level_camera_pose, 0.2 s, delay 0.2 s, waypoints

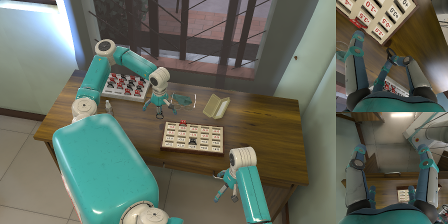R 239 1016 519, 0 100 0, -53 0 85, 126, tips 0 -73 123, 72 0 123, 0 72 123, -72 0 123. L -37 1060 951, -1 100 0, -14 -1 -99, 0, tips 0 7 123, 76 0 122, 0 -6 123, -75 0 122. Base. Camera 1197, 0 75 67, 100 0 0
R560754380500600500447500585126t500500500i500500500m500500500r500500500 L491765488499600500486499401000t500500500i500500500m500500500r500500500 B500500500

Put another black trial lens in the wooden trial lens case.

L502768474500600500481500402000t500494496m500510494r499500500
